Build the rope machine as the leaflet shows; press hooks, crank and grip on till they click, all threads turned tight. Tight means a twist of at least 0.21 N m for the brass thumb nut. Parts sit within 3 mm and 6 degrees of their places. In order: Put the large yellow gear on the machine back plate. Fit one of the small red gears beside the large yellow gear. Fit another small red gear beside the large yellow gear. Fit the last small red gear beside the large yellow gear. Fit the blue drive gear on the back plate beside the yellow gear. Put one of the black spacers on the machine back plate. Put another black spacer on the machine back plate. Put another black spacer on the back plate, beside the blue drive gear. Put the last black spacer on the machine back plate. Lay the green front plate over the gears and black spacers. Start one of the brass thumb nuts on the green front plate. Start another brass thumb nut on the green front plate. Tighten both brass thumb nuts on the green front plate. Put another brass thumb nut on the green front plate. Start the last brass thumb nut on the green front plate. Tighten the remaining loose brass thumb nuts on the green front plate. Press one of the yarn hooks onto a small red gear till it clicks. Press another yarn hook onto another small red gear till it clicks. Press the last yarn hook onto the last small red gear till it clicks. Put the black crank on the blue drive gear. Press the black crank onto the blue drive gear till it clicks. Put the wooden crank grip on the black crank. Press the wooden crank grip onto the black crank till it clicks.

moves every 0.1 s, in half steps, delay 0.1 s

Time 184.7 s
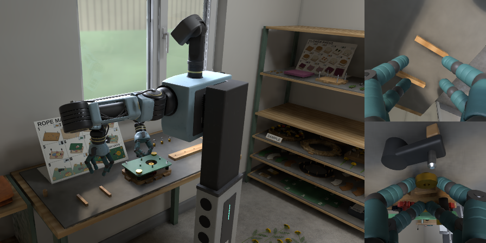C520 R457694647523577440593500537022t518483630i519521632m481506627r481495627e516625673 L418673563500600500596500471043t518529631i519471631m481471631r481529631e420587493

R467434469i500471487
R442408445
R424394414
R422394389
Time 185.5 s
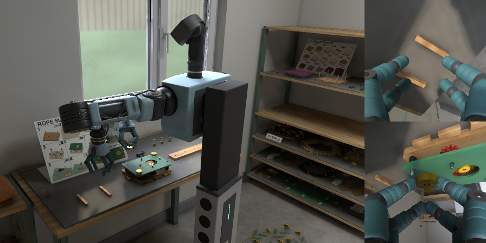C520 R439668618524577441593500537022t518483630i519521632m481506627r481495627e501618664 L417673563500600500596500471043t518529631i519471631m481471631r481529631e420587493

R507548438
R505548471
R503532491
hold
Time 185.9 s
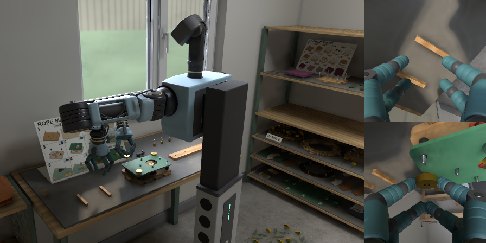C520 R439676607524577440593500537022t518483630i519521632m481506627r481495627e499622659 L417673563500600500596500471043t518529631i519471631m481471631r481529631e420587493

hold
hold
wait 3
R504498502
hold
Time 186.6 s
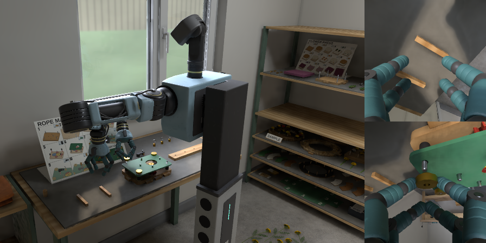C520 R439677607524577440593500537022t518483630i519521632m481506627r481495627e500622659 L417673563500600500596500471043t518529631i519471631m481471631r481529631e420587493

R504498502
Rt500517494i500470486
hold
hold
R500500500502500499500
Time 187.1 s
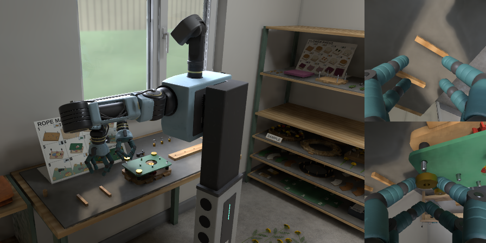C520 R439677607523577440593500537022t518483631i519521632m481506627r481495627e500622659 L418673563500600500596500471043t518529631i519471631m481471631r481529631e420587493

R499502498502500496500
R498506497t500516494i500472487m500489494r500511494
R499508496
R502510499
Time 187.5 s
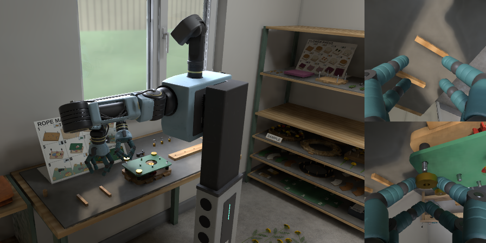C520 R439678607525577441593498537022t518483631i519521632m481506627r481495627e498622657 L417673563500600500596500471043t518529631i519471631m481471631r481529631e420587493

R503510501
R503510501
R503510501
R504508499
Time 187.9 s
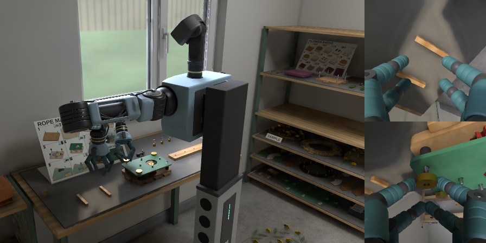C520 R439680606525577441593498537022t518483631i519521632m481506627r481495627e498622657 L418673563500600500596500471043t518529631i519471631m481471631r481529631e420587493

R504508499
R503508501
R503504501
hold
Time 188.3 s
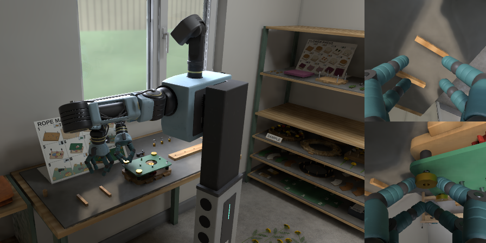C520 R439681606525577441593498537022t518483631i519521631m481506627r481495627e498622656 L418673563500600500596500471043t518529631i519471631m481471631r481529631e420587493

hold
R503502501t500508498i500485495m500495498r500505498
Rt500499500i500500501m500501500r500501500
Rt500498500i500502500m500502500r500498500
R503498501t500496500i500504500m500504500r500496500
R504486499t500490500i500510499m500513502r500486502
R504470499t500489500i500511499m500517503r500482503
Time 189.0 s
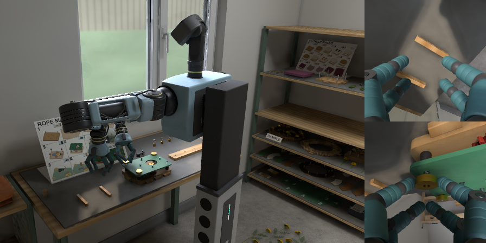C520 R439681606525577441593498537032t518478631i519525632m481511628r481490628e498622656 L417673563500600500596500471043t518529631i519471631m481471631r481529631e420587493

R507452503500498500500t500493500i500505499m500516503r500483503
R510444508501496502500i500500499m500511502r500488502
R528456525504492502500i500497500m500507501
R551474545508486504500i500498500
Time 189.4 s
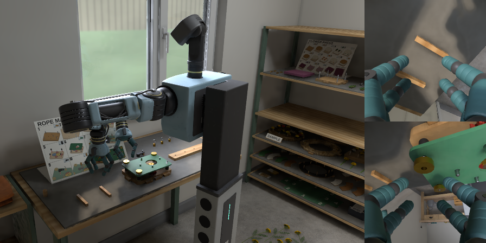C520 R440673608525578443592498539043t518471631i519530631m481526631r481473631e500620661 L417673563500600500596500471043t518529631i519471631m481471631r481529631e420587493

R581490569512480507500
R602498586514474507500r500499500
R613500595517470508500e586494575
R620500598517466508500
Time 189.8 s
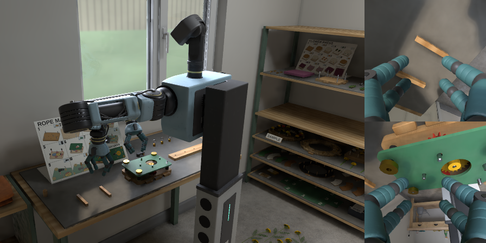C520 R456672621528584453586499551043t518471631i519529631m481528631r481472631e512619674 L418673563500600500596500471043t518529631i519471631m481471631r481529631e420587493

R622502597517466511500
R623502596517466511500
R625502595515466512500
R627502594515466512500
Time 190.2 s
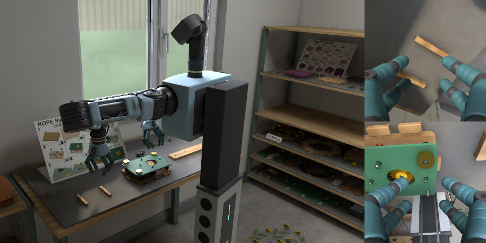C520 R477672639529590468575499567043t518471631i519529631m481528631r481472631e531615686 L418673563500600500596500471043t518529631i519471631m481471631r481529631e420587493

R629502590513468513500
R629502587513468513500
R633502585512468514500
R633504582513466516500
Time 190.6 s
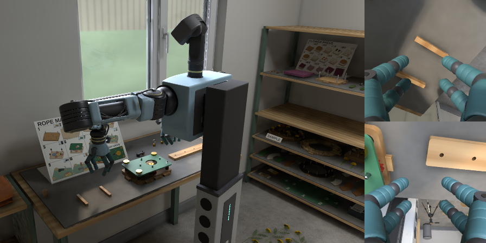C520 R500673654526595481561500580043t518471631i519529631m481528631r481472631e556607691 L418673563500600500596500471043t518529631i519471631m481471631r481529631e420587493

R637502580511466517500
R637502577511468517500
R639502573510468515500
R640504571508468516500
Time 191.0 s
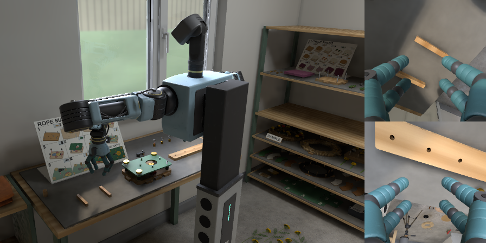C520 R523673668517598492544500590043t518471631i519529631m481528631r481472631e584590685 L418673563500600500596500471043t518529631i519471631m481471631r481529631e420587493

R640518571507468517500e606392413
R640538571508468519500
R636566568508470519500
R629584561507472517500
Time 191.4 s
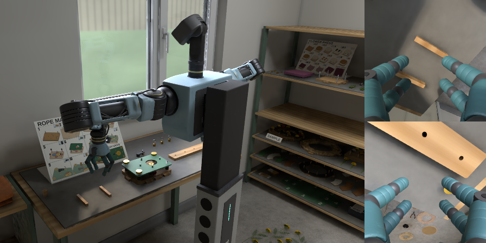C520 R548680681507600498526500597043t518471631i519529631m481528631r481472631e599573671 L418673563500600500596500471043t518529631i519471631m481471631r481529631e420587493

R602578550504478514500
R572558534504484509500
R538530518
R518512505501496502500
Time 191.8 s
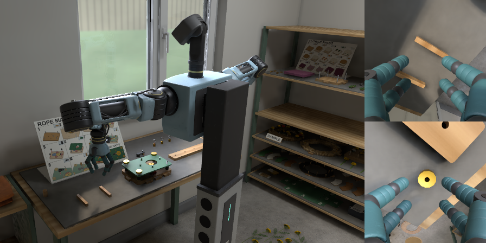C520 R562691688500600500515500599043t518471631i519529631m481528631r481472631e599571670 L418672563500600500596500471043t518529631i519471631m481471631r481529631e420587493

hold
hold
hold
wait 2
R498500497
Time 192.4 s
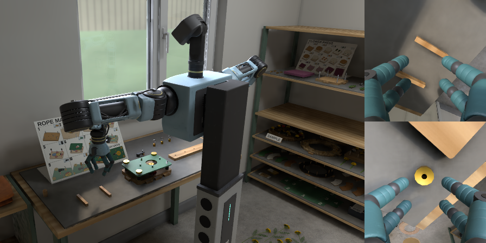C520 R563692688500600500514500599043t518471631i519529631m481528631r481472631e599571670 L418673563500600500596500471043t518529631i519471631m481471631r481529631e420587493

hold
R498500497
hold
hold
hold
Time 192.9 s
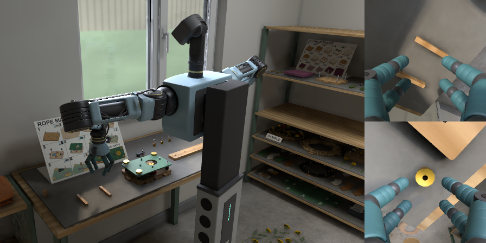C520 R562692688500600500515500599043t518471631i519529631m481528631r481472631e599572670 L418673563500600500596500471043t518529631i519471631m481471631r481529631e420587493

R502506499
R502514499
R502522499
R501524497
R502520496
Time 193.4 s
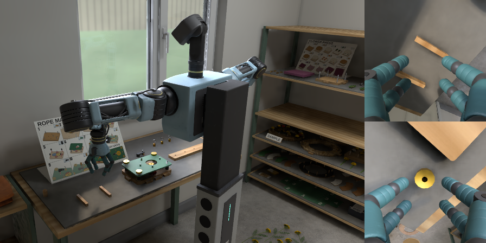C520 R562695688500600500515500599043t518471631i519529631m481528631r481472631e598574672 L418673563500600500596500471043t518529631i519471631m481471631r481529631e420587493

R502514499
hold
R501502497
R501500497
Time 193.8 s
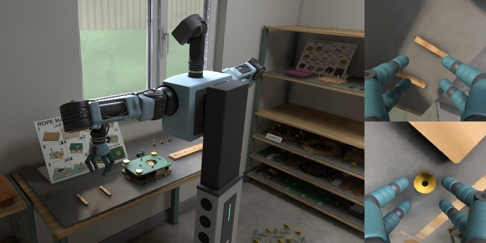C520 R562697688500600500515500599043t518471631i519529631m481528631r481472631e597575673 L418673563500600500596500471043t518529631i519471631m481471631r481529631e420587493

hold
hold
R502502499t500512499i500488500m500489500r500511500
hold
Rt500513500i500488500m500489500r500511500
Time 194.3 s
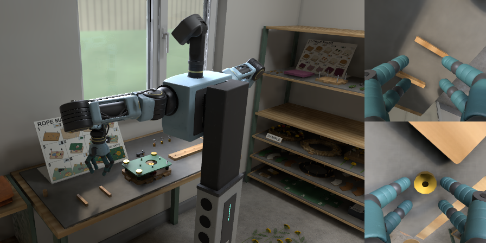C520 R562697688500600500515500599028t518479631i519522631m481522631r481478631e597576673 L418673563500600500596500471043t518529631i519471631m481471631r481529631e420587493

R502498499t500501499i500497499m500498499r500502499
Rt500506497i500488495m500491496r500509496
R502496499t500512494i500478490m500483492r500517492
Rt500516494i500475489m500480491r500520491
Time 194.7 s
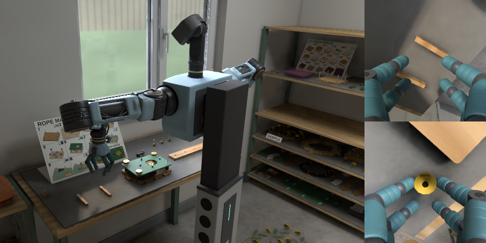C520 R562697688500600500514500599024t518480630i519520630m481512628r481488628e597575673 L418673563500600500596500471043t518529631i519471631m481471631r481529631e420587493

R499492498500498500500t500517494i500475490m500484493r500516493
R496480498500496500500t500517494r500510496
R486464497500490500500m500491496r500509496e514486481
R455436494500472500500i500474489e515478478
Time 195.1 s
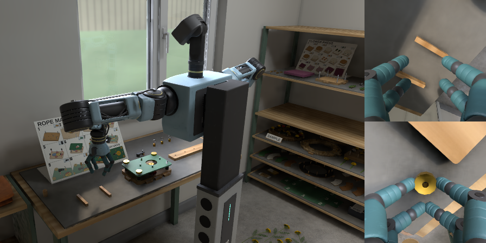C520 R561694688500600500512500599023t518481630i519520631m481506626r481494626e598574672 L418673563500600499596500471043t518529631i519471631m481471631r481529631e420587493

R418412492500450500500t500511497i500481493m500498499r500502499
R379396487500424500500t500509498i500484495m500500501r500500501
R353396484500406500500t500511497i500481493m500497499r500503499
R342414475500396500500t500513496i500479492m500494498r500506498
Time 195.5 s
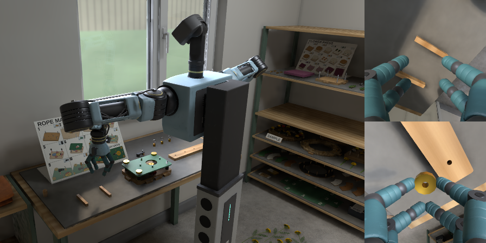C520 R543678686500600500472500596024t518481631i519520631m481507627r481493627e598572671 L418673563500600500596500471043t518529631i519471631m481471631r481529631e420587493

R344436466500392500500t500515494i500476490m500492496r500508496
R351462452498392501500t501517494i500474489m500490495r500510495
R359482439498392501500
R373494423499392503500
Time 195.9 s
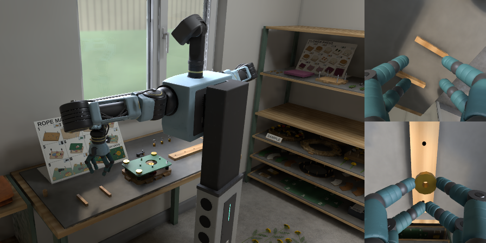C520 R516670679501600500419501559023t519481630i519520631m481506626r481494626e587586683 L418673563500600500596500471043t518529631i519471631m481471631r481529631e420587493

R386498407499392503500t500516494
R401498390501394502500e386588534
R414498377501394502500
R429498363501394502500
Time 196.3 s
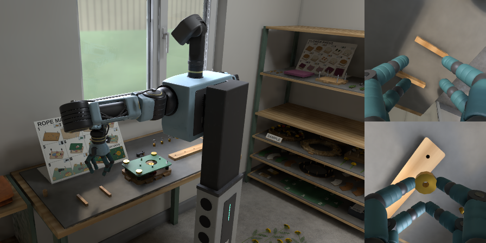C520 R497670662500600500400500497023t519481630i519520631m481506626r481494626e567603690 L418673563500600500596500471043t518529631i519471631m481471631r481529631e420587493

R441500349498394501500
R454500336498394501500
R464504332498398501500e343548469
R474522352498414501500e349516468
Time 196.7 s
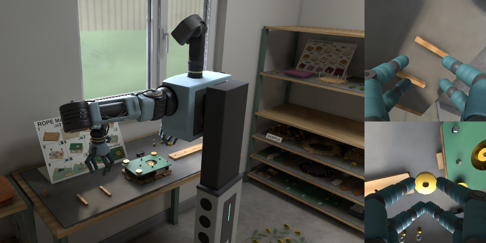C520 R487670634500600500423500437023t519481630i519520631m481506626r481494626e541615688 L418673563500600499596500471043t518529631i519471631m481471631r481529631e420587493

R485542386500434500500e369484472
R494550432500460500500e413478481
R499546469e456484491
R502530492e487494499
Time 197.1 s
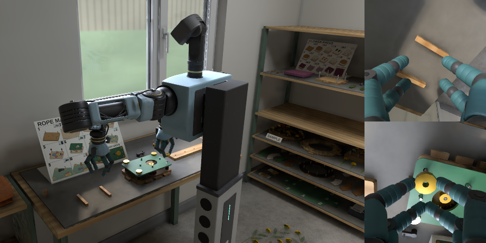C520 R484678619500600501446501416023t519481630i519520631m481506626r481494626e523613684 L417673563500600500596500471043t518529631i519471631m481471631r481529631e420587493

hold
R503504501
R503500501498500501500t500511497i500481493m500498499r500502499
Rt500506498i500488496m500504501r500496501
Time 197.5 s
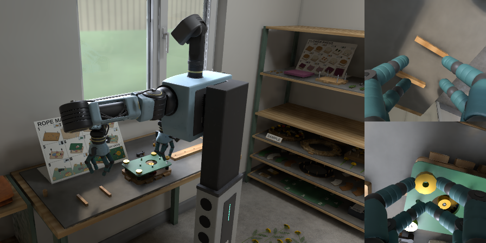C520 R484679619500600501446500416023t519481630i519520631m481506626r481494626e522613684 L418673563500600500596500471043t518529631i519471631m481471631r481529631e420587493

hold
R503500501t500507498
hold
hold
R506500501
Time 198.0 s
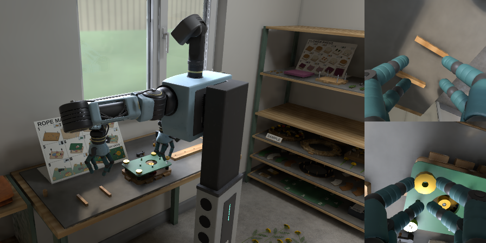C520 R484680619499600500446500416024t519480631i519520631m481510627r481491627e523613684 L418673563500600500596500471043t518529631i519471631m481471631r481529631e420587493

hold
hold
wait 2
R501502502
R501506502
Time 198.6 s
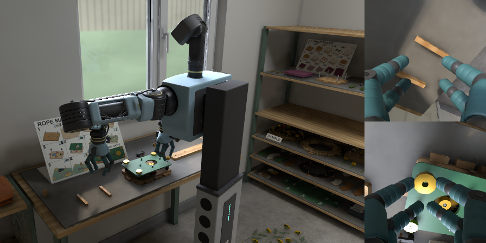C520 R485680619499600500446500416024t519480631i519520631m481510627r481490627e523613684 L418673563500600500596500471043t518529631i519471631m481471631r481529631e420587493

R501510502
R503510501e497498499
R503512501e496496501
R503512501
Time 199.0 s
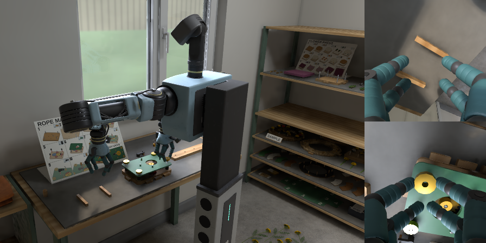C520 R485681619500600500446500416024t519480631i519520631m481510627r481490627e523613684 L418673563500600500596500471043t518529631i519471631m481471631r481529631e420587493

R503512501
R503512501
hold
Rt500509498i501487496m500498500r500502500
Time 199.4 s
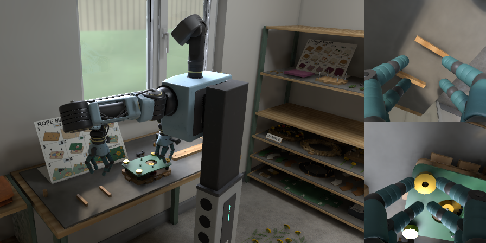C520 R485684619500600500446500416024t519481631i519521631m481510627r481490627e523614684 L418673563500600500596500471043t518529631i519471631m481471631r481529631e420587493

Rt500507498i501488496m500499500r500501500
Ri501488496
Ri501488496m500501500r500499500
L503498501501498502500i500501500m500501500r500499500
L508498504501486502500t500496500i500507499m500506499r500494499
L512500511500470500500t500500501i500501500m500501500r500499500
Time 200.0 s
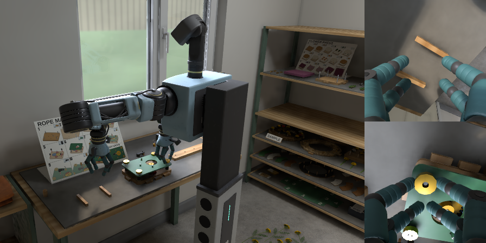C520 R485684619500600500446500416024t519481631i519521631m481509627r481491627e523613684 L418673563500600500596500473041t518529631i519472631m481473631r481528631e420587493

L520500520500442500500t500495500i500507499m500507499r500493499
L529502529500416500500t500501500i500498500m500498500r500502500
L535502539500396500500r500502501
L539502544500386500500m500496501r500504501
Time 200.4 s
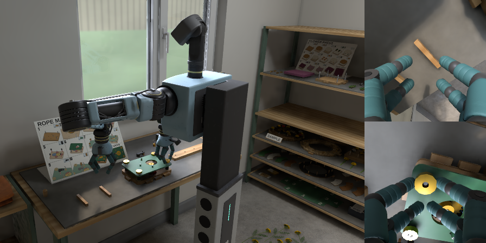C520 R485684619500600500446500416024t519481631i519521631m481510627r481491627e523613684 L422673568500600500598500518037t518527631i519474630m481474630r481526631e417588498

L537500550500382500500
L537500552503380501500
Ri501487496 L534502555503380501500
Ri501487496 L532502556503380501500e479510562
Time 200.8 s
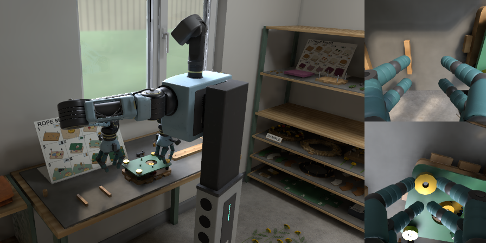C520 R485684619500600500446500416024t519481631i519521631m481510627r481491627e523614684 L428673577500600500562500579040t518528631i519472631m481472631r481528631e413590507

Ri501487496 L529502558500380500500
Ri501487496 L525502560500380500500
Ri501487496 L521502561500380500500
Rt500508498i501486496m500498500r500502500 L518502560503380501500
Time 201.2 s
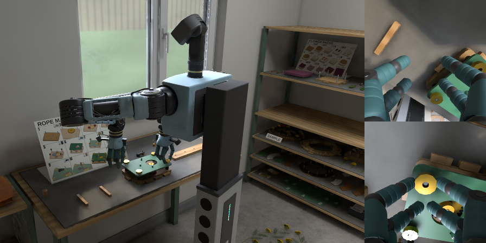C520 R485684619500600500446500416024t519481631i519521631m481510627r481491627e523613684 L432674587500600500493500600040t518528631i519472631m481472631r481528631e410593519

Rt500510497i501483495m500496499r500504499 L516502557503380501500e495520558
Rt500511496i501481493m500494498r500506498 L513502556503380501500e497516557
Rt500513495i501478491m500492496r500508496 L507500555500380500500
Rt500514494i501476490m500491495r500509495 L505502552500380500500
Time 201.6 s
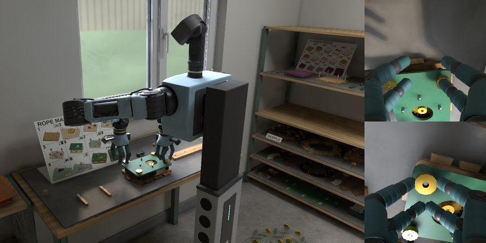C520 R485684619500600500446500416023t519482631i519521631m481506627r481494627e523613684 L434675598500600500428500569040t518528631i519472631m481472631r481528631e409596529

Rt500512495i501478491m500494497r500506497 L503502548502382499500
R502500499t500514495i501476490m500493496r500507496 L502502547503382501500
Rt500515494i501473488m500490495r500510495 L501502542501380502500
Ri501473488 L502502539500380500500e506516534
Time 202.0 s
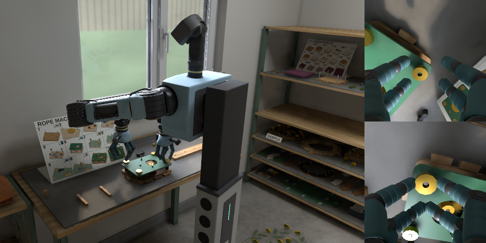C520 R485684619500600500446500416022t519482630i519521631m481506626r481494626e523613684 L435675606500600500400500504040t518528631i519472631m481472631r481528631e410600536

Rt500510497i501481493m500498499r500503499 L503502534500384500500
Rt500506498i502488496m500504501r500496501 L503502529503392501500
Ri502487496 L504500521501414502500
Rt500507498i502486496m500501501r500498501 L503500515501440502500
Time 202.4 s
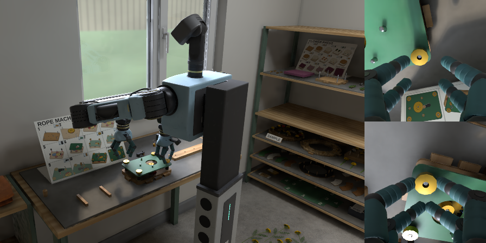C520 R485684619499600500446500416023t519481630i519521631m481508627r481492627e523613684 L435676612500600500419500442040t518528631i519472631m481472631r481528631e411603541

Rt500507498i502487496m500501501r500499501 L503500508500468500500
Ri502487496 L501500502
Ri502487496 L502498499502496499500
Ri502487496
